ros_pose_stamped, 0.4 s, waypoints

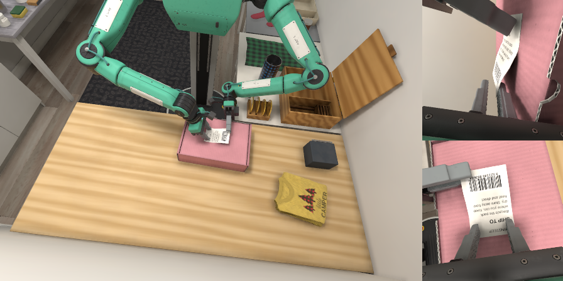R 559 101 100, 2 48 -88, 100 -5 0, 43. L 534 195 114, 99 6 -12, -13 19 -97, 15. Base. Camera 1003 113 888, -46 1 -89, -11 99 7
right_pose: {position: {x: 0.5588, y: 0.1015, z: 0.0997}, orientation: {x: -0.702, y: -0.668, z: -0.177, w: 0.170}}
right_gripper: {position: 0.0433}
left_pose: {position: {x: 0.5340, y: 0.1952, z: 0.1136}, orientation: {x: -0.489, y: 0.566, z: -0.404, w: 0.526}}
left_gripper: {position: 0.0151}
base: {forward: 0.0000, left: 0.0000, turn_left: 0.000}

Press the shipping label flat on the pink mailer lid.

right_pose: {position: {x: 0.5586, y: 0.1011, z: 0.0967}, orientation: {x: -0.705, y: -0.665, z: -0.177, w: 0.170}}
right_gripper: {position: 0.0463}
left_pose: {position: {x: 0.5339, y: 0.1958, z: 0.1170}, orientation: {x: -0.489, y: 0.566, z: -0.404, w: 0.526}}
base: {forward: -0.0001, left: 0.0001, turn_left: 0.000}
